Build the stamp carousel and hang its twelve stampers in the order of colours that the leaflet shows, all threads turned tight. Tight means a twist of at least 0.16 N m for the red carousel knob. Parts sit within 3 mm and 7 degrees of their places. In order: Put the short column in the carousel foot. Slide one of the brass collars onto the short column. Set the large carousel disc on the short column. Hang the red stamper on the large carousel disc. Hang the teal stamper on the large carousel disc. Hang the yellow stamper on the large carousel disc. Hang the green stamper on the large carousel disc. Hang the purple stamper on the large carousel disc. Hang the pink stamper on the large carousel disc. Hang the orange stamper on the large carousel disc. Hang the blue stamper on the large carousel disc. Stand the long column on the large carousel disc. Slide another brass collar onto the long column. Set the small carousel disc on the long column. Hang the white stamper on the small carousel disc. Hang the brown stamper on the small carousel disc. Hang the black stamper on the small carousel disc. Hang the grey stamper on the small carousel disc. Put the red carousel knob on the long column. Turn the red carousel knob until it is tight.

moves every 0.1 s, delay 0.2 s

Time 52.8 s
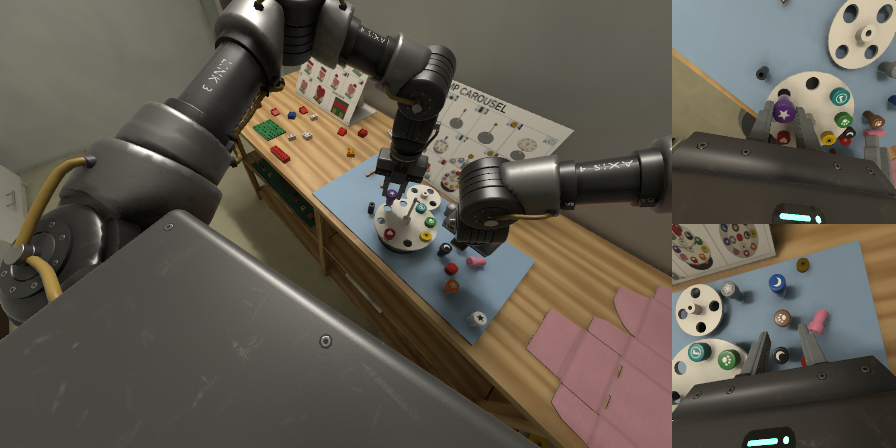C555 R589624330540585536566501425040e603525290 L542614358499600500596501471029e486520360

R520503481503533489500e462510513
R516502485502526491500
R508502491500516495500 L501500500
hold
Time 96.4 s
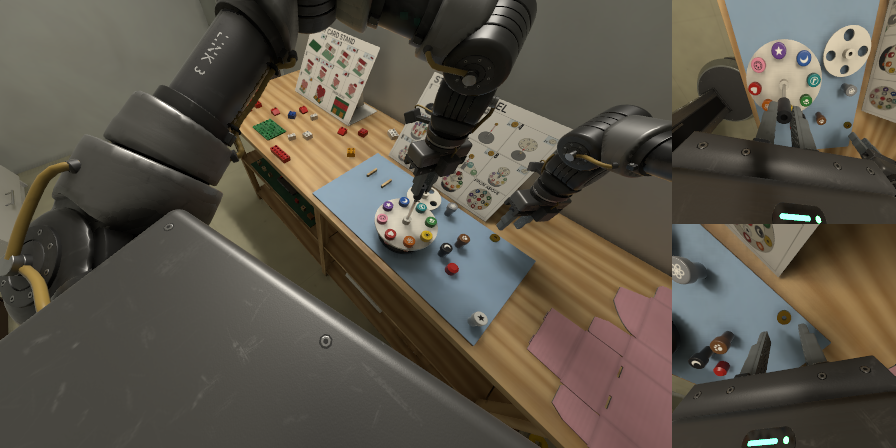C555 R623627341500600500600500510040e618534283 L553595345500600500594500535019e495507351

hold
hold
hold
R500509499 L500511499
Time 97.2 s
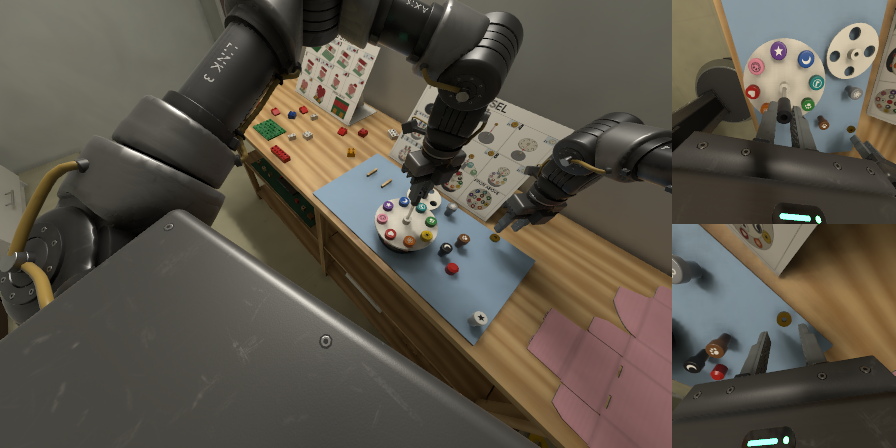C555 R624631341500600500600500510040e618536284 L553602345500600500594500535019e496511353

R500525499e499524501 L500531500
R500516499 L500521500
R500509500 L500511500
hold
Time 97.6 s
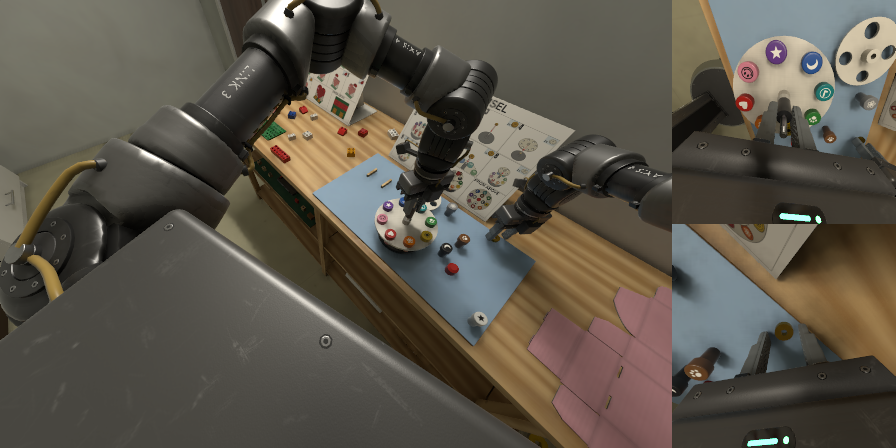C555 R623642341500600500600500510040e617546285 L553616345500600500594500535019e498520355

hold
hold
R500500500500500500481 L500500500500500500513
hold
R500500500
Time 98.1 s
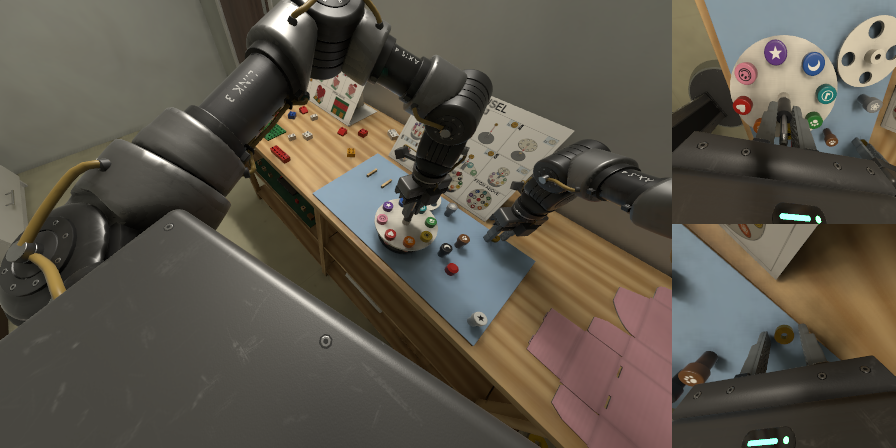C555 R623644341500600500600500510040e617548285 L553617345500600500594500535019e498522355

hold
hold
R500500500500500500495
hold
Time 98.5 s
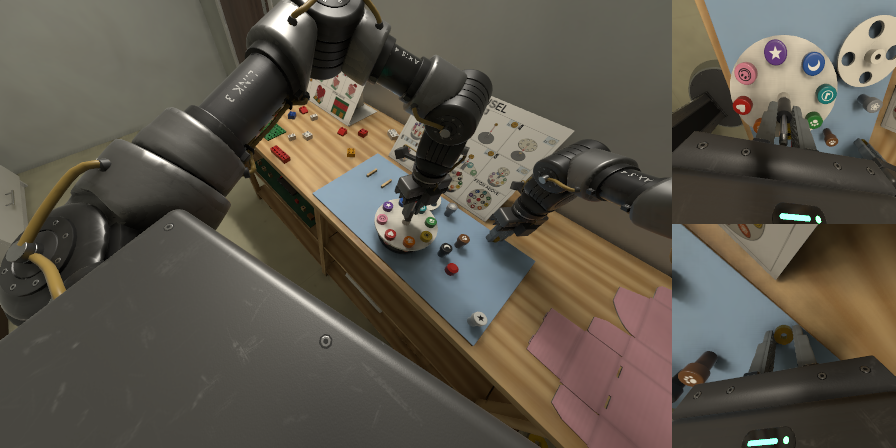C555 R623644341500600500600500510025e616548285 L553617345500600500594500535019e498522355

hold
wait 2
L500489500
R498498500 L499478504500501500500
R490491500 L498474520501506500500
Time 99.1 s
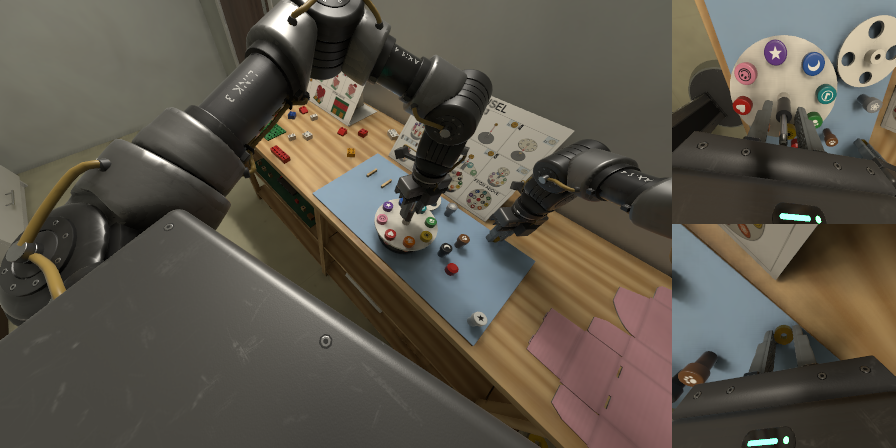C555 R623644341500600500600500510025e616548285 L553617345500600500594500535032e498522355

R479482501 L496479539503512501500
R466471502 L495485553504516501500e493485498
R458464503 L494489557505517501500
R452460503 L495490558505518501500
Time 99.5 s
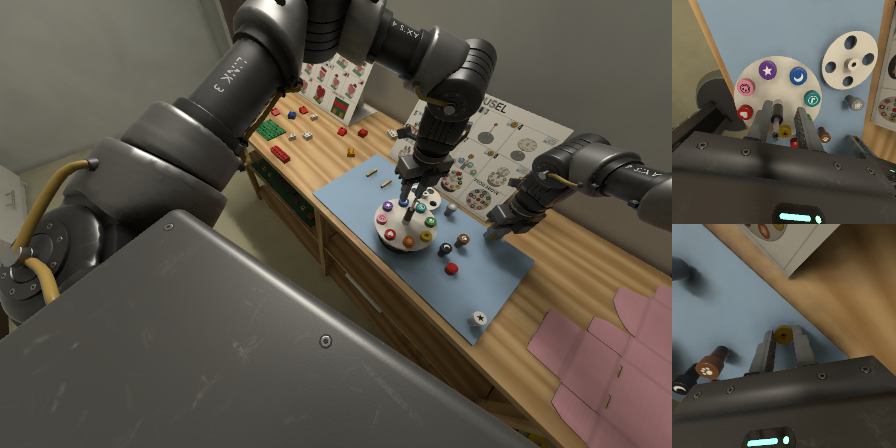C555 R618639342500600500600500510025e617545285 L552609355499600502597500525032e496517355

R450459503 L495490558505518501503
R451459503 L496490558505518500500
R451459503 L495491559505518499500e498506504
R452460503e475466507 L495491558505518499500e498513506
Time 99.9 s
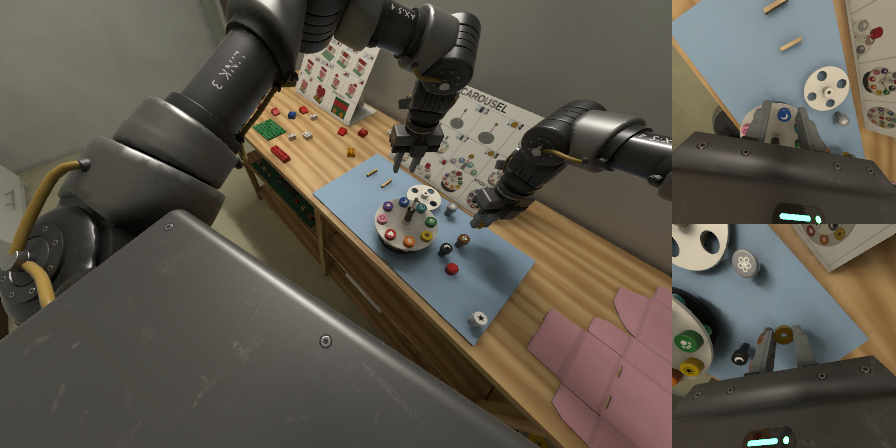C555 R603626342500600500600500510025e614535286 L551605374499600507600500505035e495513354

R450460503e471465507 L495493558505519499500e501518506
R450461503e468465506 L496501554505519499500e504523505
R448463503e466469506 L497510549506518499500e505527505
R446471503e463476507 L498518537505515499500e504528506
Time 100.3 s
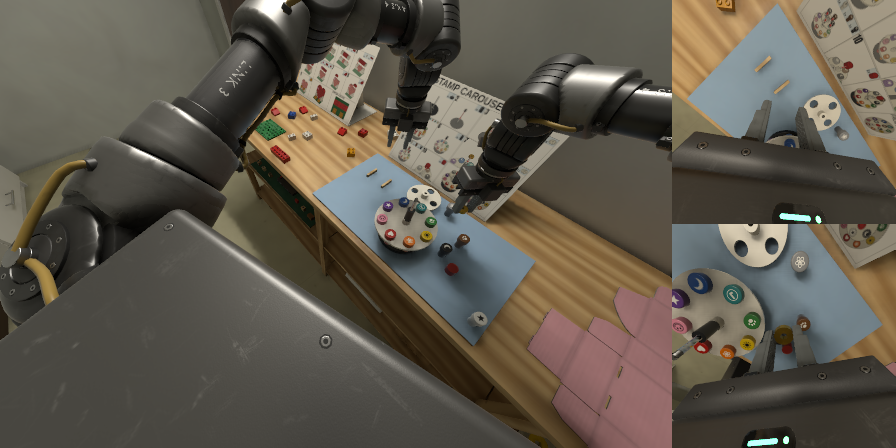C555 R582609343500600500600500510025e606523288 L548602399503599513597500478035e495517355

R445480503 L499520525504512499500e502524505
R449490502 L499516513502507499500
R460497502 L500508505
R476502501
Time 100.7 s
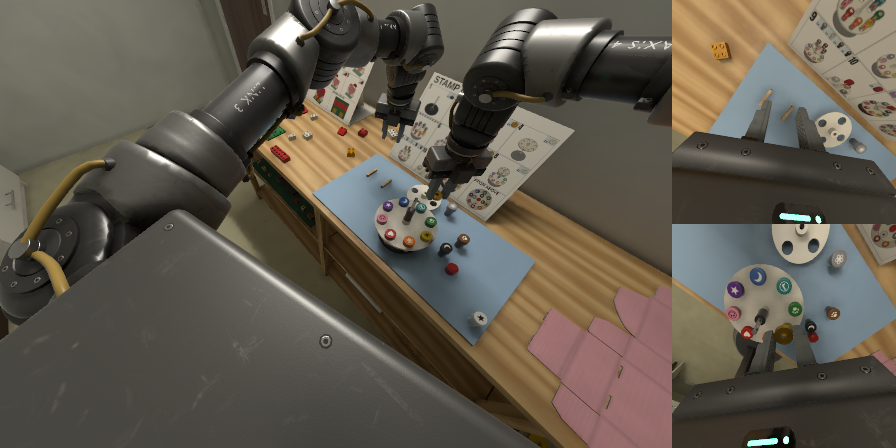C555 R562599344500600500600500510025e592513291 L547608412508598518591500459035e497527357

R490503500
R499503500
hold
R500501500
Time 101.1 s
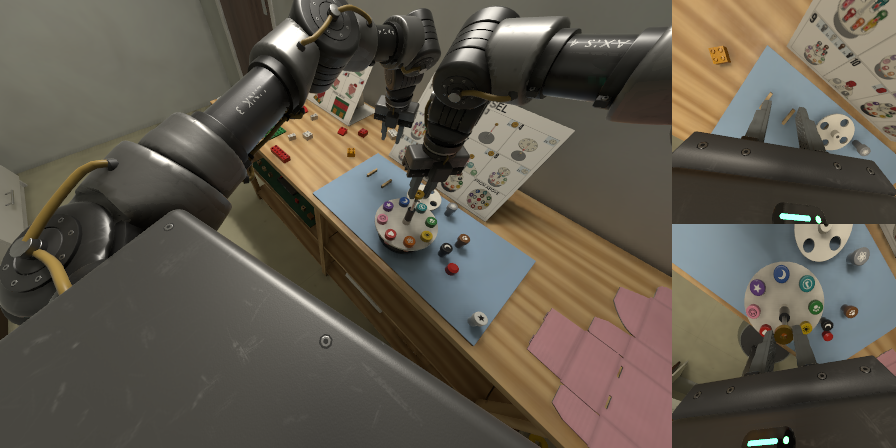C555 R553599345500600500600500510025e584514293 L547609413508598518591500459035e497529358

hold
hold
L500500500
hold
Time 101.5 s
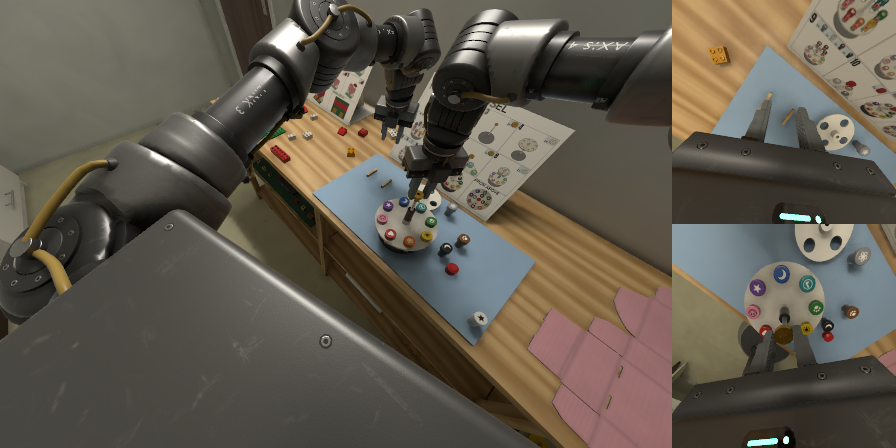C555 R553600345500600500600500510025e584514293 L547609413508598518591500459035e497529358

R501501500
R500503500
R500505500
R500505500
R500505500
R500505499
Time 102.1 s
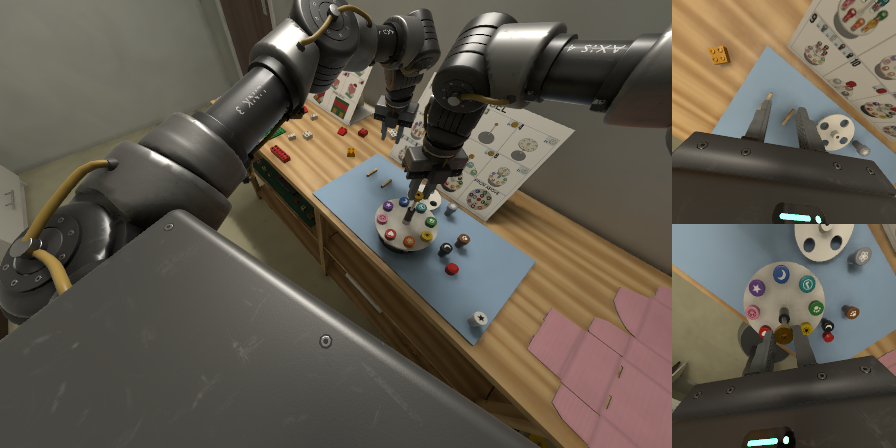C555 R553601345500600500600500510025e585515294 L547609413508598518591500459035e497529358

R500504499
hold
hold
hold
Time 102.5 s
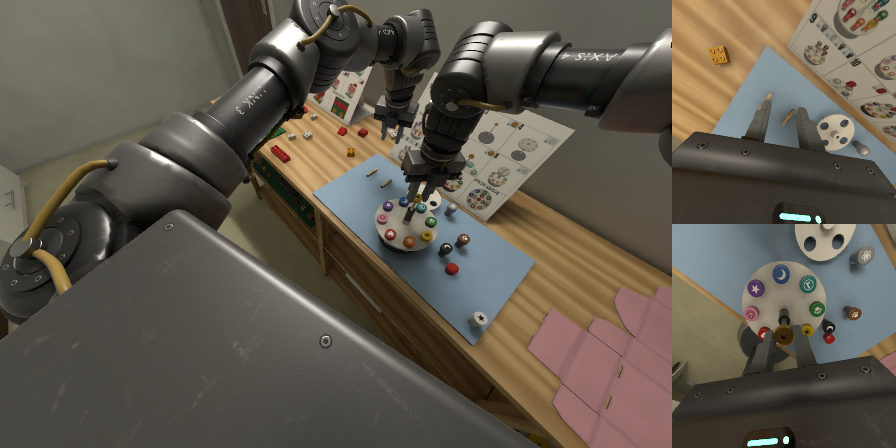C555 R553603345500600500600500510025e585516294 L547609413508598518591500459035e497529358

R500508500
R500517500
R500524500
R500523500
R500517500
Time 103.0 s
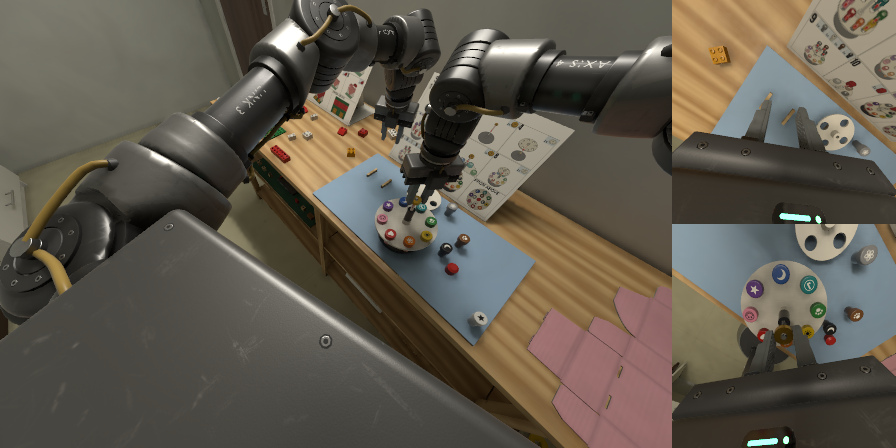C555 R553605345500600500600500510025e585518295 L547609413508598518591500459035e497529358

R500510499501500500513
hold
R500500499500500500500
hold
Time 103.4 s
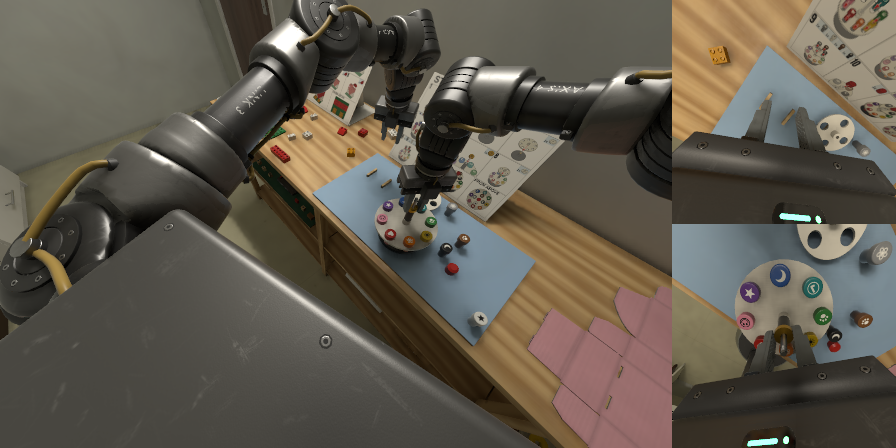C555 R553612345500600500600500510025e586523296 L547609413508598518591500459035e497529358

hold
hold
R500488500
R501476499
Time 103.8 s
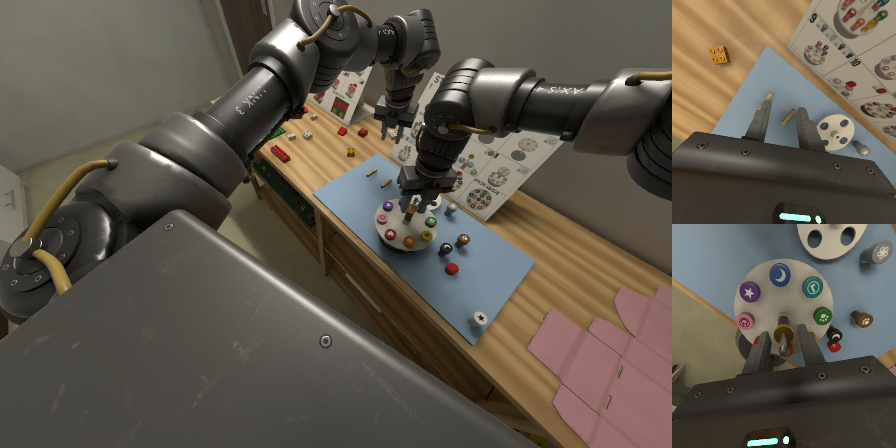C555 R553613345500600500600500510038e586523296 L547609413508598518591500459035e497529358

R504462492500501500500
R509460482500502500500e516467484 L501500498
R517475468500504500500e531473480 L508504490500501500500
R523497458500505500503 L517508480500503500500
